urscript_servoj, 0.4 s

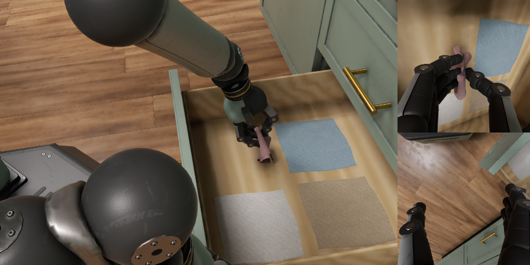R joints 8 -8 -38 82 -20 -94 -31, 403 79 413, 0 0 -100, 0 100 0, 126, tips 0 -75 145, 23 74 147, 0 74 147, -23 74 147. L joints 31 -5 122 66 3 -42 95, 251 535 203, 26 23 -94, 69 63 35, 0, tips 0 9 144, 23 -11 147, 0 -9 145, -23 -11 147. Torso joints 473. Camera 526 5 863, -44 51 -74, 80 60 -7
servoj([0.1430, -0.1436, -0.6689, 1.4351, -0.3542, -1.6405, -0.5366]) # right
rq_move(0) # right
set_thumb([0.000, -0.075, 0.145]) # right
set_index([0.023, 0.074, 0.147]) # right
set_middle([0.000, 0.074, 0.147]) # right
set_ring([-0.023, 0.074, 0.147]) # right
servoj([0.5333, -0.0865, 2.1240, 1.1443, 0.0606, -0.7322, 1.6524]) # left
rq_move(255) # left
set_thumb([0.000, 0.009, 0.144]) # left
set_index([0.023, -0.011, 0.147]) # left
set_middle([0.000, -0.009, 0.145]) # left
set_ring([-0.023, -0.011, 0.147]) # left
set_torso([0.473])

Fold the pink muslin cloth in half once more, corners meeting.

servoj([0.4762, -0.0850, 2.1903, 1.0628, -0.0208, -0.6886, 1.6605]) # left
set_thumb([0.000, 0.001, 0.140]) # left
set_middle([0.000, 0.001, 0.141]) # left
set_ring([-0.023, -0.011, 0.146]) # left
